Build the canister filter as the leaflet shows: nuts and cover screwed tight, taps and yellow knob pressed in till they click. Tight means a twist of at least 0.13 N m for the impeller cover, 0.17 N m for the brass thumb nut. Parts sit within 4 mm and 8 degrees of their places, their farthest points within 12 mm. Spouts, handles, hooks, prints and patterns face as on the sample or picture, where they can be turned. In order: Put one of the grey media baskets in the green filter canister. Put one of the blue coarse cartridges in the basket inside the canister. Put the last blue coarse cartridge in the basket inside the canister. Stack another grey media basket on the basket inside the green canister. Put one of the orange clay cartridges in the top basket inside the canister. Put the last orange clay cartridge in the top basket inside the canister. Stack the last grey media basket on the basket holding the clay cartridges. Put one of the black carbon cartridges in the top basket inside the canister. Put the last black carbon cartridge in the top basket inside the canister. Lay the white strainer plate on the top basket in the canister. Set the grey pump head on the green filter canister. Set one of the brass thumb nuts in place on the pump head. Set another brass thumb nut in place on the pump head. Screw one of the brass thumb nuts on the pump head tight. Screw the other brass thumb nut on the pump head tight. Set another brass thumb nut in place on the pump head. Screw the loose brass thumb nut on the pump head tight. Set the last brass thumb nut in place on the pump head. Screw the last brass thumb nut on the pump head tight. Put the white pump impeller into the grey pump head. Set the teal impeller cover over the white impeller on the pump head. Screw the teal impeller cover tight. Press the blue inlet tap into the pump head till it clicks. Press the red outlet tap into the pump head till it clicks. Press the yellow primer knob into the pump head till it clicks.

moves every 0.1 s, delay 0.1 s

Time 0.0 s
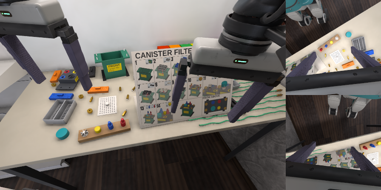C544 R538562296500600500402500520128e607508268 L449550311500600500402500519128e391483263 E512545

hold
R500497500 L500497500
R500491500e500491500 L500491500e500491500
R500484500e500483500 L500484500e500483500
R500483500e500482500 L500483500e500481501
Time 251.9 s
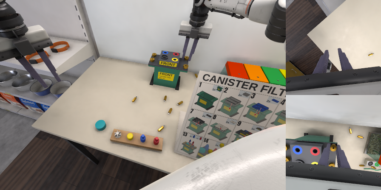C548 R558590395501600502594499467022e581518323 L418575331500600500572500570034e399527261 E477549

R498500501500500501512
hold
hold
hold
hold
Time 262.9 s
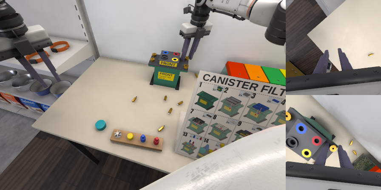C548 R558590396498600502588500548034e582521323 L418575331500600500571500570034e399527261 E477549

R500500500500448500500e498500501
R501500500500449499500
R500500500500449499500
R499500500500448500500
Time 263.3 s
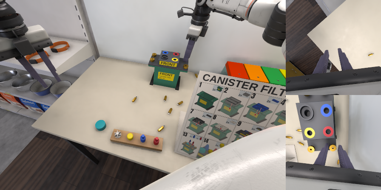C548 R558590396498600501528500596034e581521323 L418575331500600500572500570034e399527261 E477549

R500500500500448500500
R500500500500449499500
R500500500499449499500
R500500500499448500500
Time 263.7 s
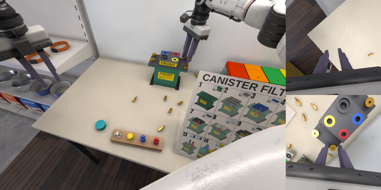C548 R558590396498600499452500588034e579523324 L418575331500600500571500570034e399527261 E477549

R500500500500448500500
R500500500500452500500
R500500500500471500500
R500500500500490500500
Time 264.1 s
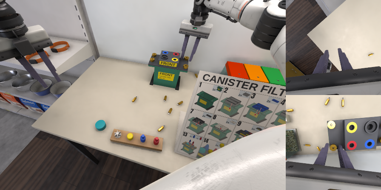C548 R558590396499600498409500541034e577524324 L418575331500600500571500570034e399527261 E477549

hold
R500500500500500500466
hold
hold
hold
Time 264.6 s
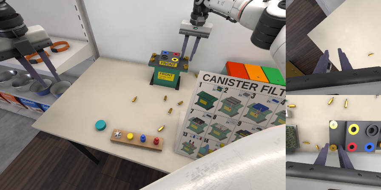C548 R558590396499600498408500540034e577524324 L418575331500600500571500570034e399527261 E477549

hold
hold
R500500501500504500500
R500500501500522500500
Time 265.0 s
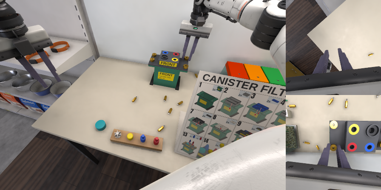C548 R558590396499600497409500541023e577524324 L418575331500600500571500570034e399527261 E477549

R500500501500541500500
R499500500500550500500e503494498
R499500500501551500500
R499500501501551500500
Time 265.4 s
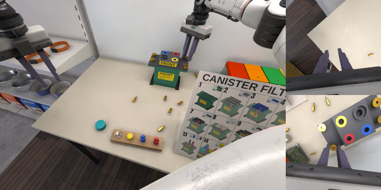C548 R559590395498600499455500589023e579522324 L418575331500600500571500570034e399527261 E477549

R499500501500550501500
R499500501500550501500
R500500502501551500500
R500500502501552500500
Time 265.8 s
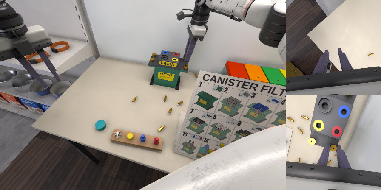C548 R558590395498600500528500596024e581522323 L418575331500600500571500570034e399527261 E477549

R501500501501548500500
R501500501500530500500
R501500501500512500500
hold
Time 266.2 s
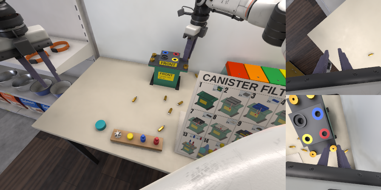C548 R558590395498600501566500575023e581521323 L418575331500600500571500570034e399527261 E477549

hold
R501500501500501500511
hold
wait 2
R500499499
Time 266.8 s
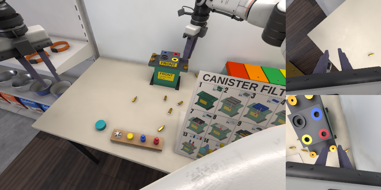C548 R558590396498600501567500574034e581521323 L418575331500600500572500570034e399527261 E477549

R499489498
R498479497500500500504
R489473489500498499500
R480474478499496499500
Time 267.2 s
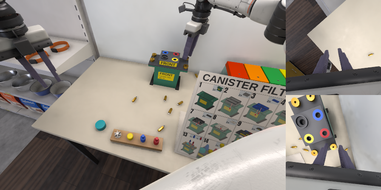C548 R556583393499600501566500575038e582517322 L418575331500600500571500570034e399527261 E477549

R472478468499496500500e515481489
R467485463499496500500
R464491460499496500500
R463497459499495501500
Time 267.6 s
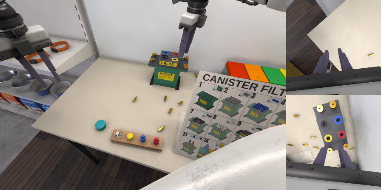C548 R545576380499600501562500578038e588511318 L418575331500600500571500570034e399527261 E477549

R463503460500495501500
R464508460499496500500
R464512460499496500500e495496501
R463515460499495501500e493496502
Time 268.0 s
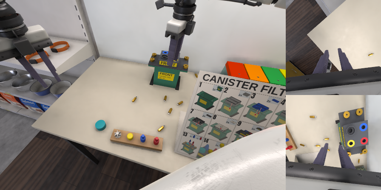C548 R529577362500600501557499582038e589509317 L418575331500600500571500570034e399527261 E477549

R464517461499495501500e490498504
R465519462499495501500e486500506
R466521463499496501500e483502507
R466521463499496501500e479501507
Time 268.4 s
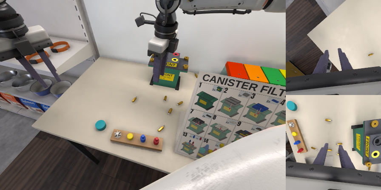C548 R512587343499600501550500587038e583508319 L418575331500600500571500570034e399527261 E477549

R466522463500495500500
R467523463500495500500
R467523463499495501500
R467523463499496501500
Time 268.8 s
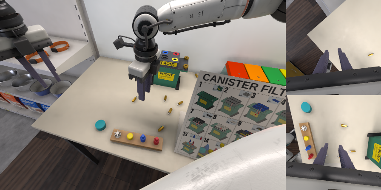C548 R499595328499600501544500590038e570509322 L418575331500600500571500570034e399527261 E477549

R466523464500496501500
R467523464500495501500e459504503
R468522465500495501500
R470520467500496500500
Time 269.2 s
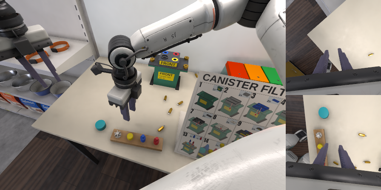C548 R484606312499600500538500593038e552512324 L418575331500600500572500570034e399527261 E477549

R477516475500497500500
R485510484499498501500
R493504493
R498501498
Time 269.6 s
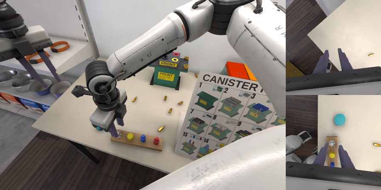C548 R476612302499600500534500594038e542515323 L418576331500600500572500570034e399527261 E477549

hold
hold
R500508500
R501516500500499499500
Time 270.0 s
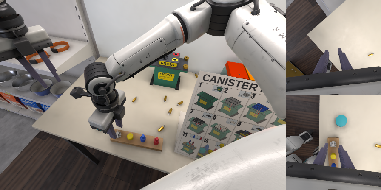C548 R475613302498600500534501594038e542516323 L418575331500600500572500570034e399527261 E477549

R501517500
R500514500
hold
R500502500
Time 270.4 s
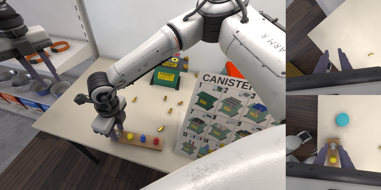C548 R475619302500600500533501594038e540519323 L418575331500600500571500570034e399527261 E477549

hold
R500500500500500500482
hold
hold
hold
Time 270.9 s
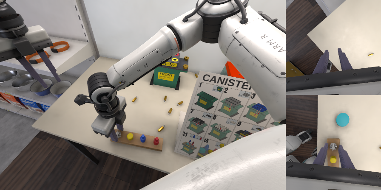C548 R475619302499600500533500594026e540519323 L418575331500600500571500570034e399527261 E477549

hold
hold
R500500500500500500497
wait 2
R500492500
R500484500
R502480502
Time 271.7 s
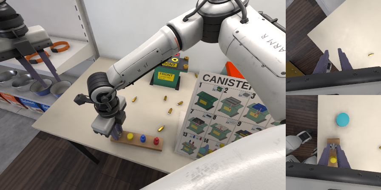C548 R475616302499600500533501594022e541517323 L418575331500600500571500570034e399527261 E477549

R505479506500499500500
R511476518500498500500
R517474530500497500500
R522473537500497500500
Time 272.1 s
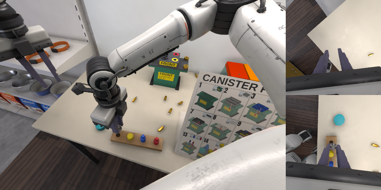C548 R479607308499600500531500595022e550513324 L418575331500600500571500570034e399527261 E477549

R524473540500496500500e533489498
R525474540500496500500
R525475540500496499500
R525475541500496499500
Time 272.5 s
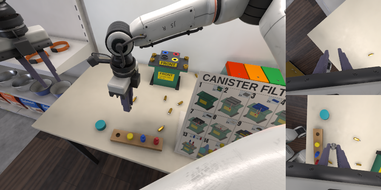C548 R489595325498600499526501597022e565509323 L418575331500600500571500570034e399527261 E477549

R525475542501496500500
R526476541501496500500
R526477541500496499500
R525477542500495499500
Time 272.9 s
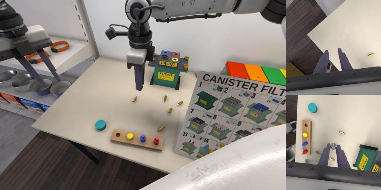C548 R501584343498600500520501598022e573509322 L418575331500600500571500570034e399527261 E477549

R525477542501495499500
R526478543501496499500
R526480543501496500500
R526483543501496500500
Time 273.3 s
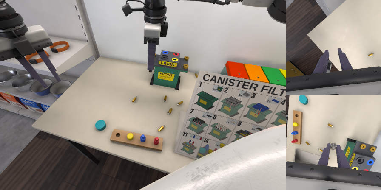C548 R512574362499600499513501599022e575509321 L418575331500600500571500570034e399527261 E477549

R527486544500496499500e488500502
R526496543500496499500e483503504
R524506540501496499500
R518511530501497499500
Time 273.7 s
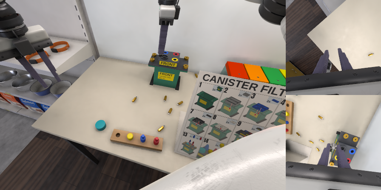C548 R523570381499600499507502600022e568511323 L418575331500600500571500570034e399527261 E477549

R511510519
R505506509501499500500
hold
R500500501
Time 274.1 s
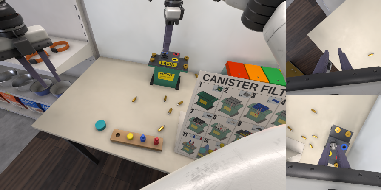C548 R528573388499600499504501600022e566513324 L418575331500600500571500570034e399527261 E477549

R500500501501500499500
hold
hold
R500505498
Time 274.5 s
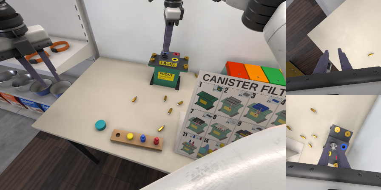C548 R528573388500600500504500600022e566513324 L418575331500600500571500570034e399527261 E477549

R499511497
R500512499
R500510500
R500509500
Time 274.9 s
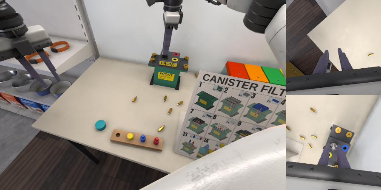C548 R528577388500600500504500600022e567515324 L418575331500600500572500570034e399527261 E477549

R500509500
R500508500
R500507500
R500504500
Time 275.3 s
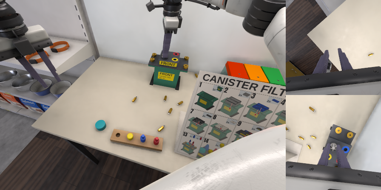C548 R527581388500600500504500600022e568516325 L418575331500600500572500570034e399527261 E477549

hold
R500501500
hold
R500501500500500500512 L498500500
L490502497
L479503493
